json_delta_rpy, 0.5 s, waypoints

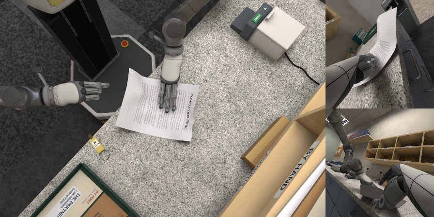R 283 -164 104, 35 69 -63, 64 32 70, 28, tips 14 20 134, 17 81 135, 6 47 80, -11 44 71. L 433 29 -22, 23 1 -97, -47 88 -10, 38, tips 31 -107 98, 29 -155 104, 5 -166 110, -19 -156 106. Camera 623 -233 953, -15 17 -97, 75 66 -1

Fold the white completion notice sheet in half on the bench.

{"right": {"position": {"x": 31.0, "y": 17.3, "z": 11.6}, "grip": 0.19, "thumb": {"thumb_x": 1.0, "thumb_y": 5.0, "thumb_z": 0.0}, "index": {"index_x": 0.0, "index_y": -5.0, "index_z": 0.0}, "middle": {"middle_x": 0.1, "middle_y": 0.1, "middle_z": 1.1}, "ring": {"ring_x": 0.0, "ring_y": -0.4, "ring_z": 0.3}}, "left": {"position": {"x": 0.3, "y": 1.2, "z": -2.2}, "rotation": {"roll": 0.7, "pitch": 0.2, "yaw": 0.2}, "grip": 0.43, "thumb": {"thumb_x": -2.0, "thumb_y": 7.9, "thumb_z": 9.3}, "index": {"index_x": 0.5, "index_y": 0.5, "index_z": 1.1}, "middle": {"middle_x": -0.1, "middle_y": 0.0, "middle_z": 0.2}, "ring": {"ring_x": 0.0, "ring_y": -0.1, "ring_z": -0.1}}}
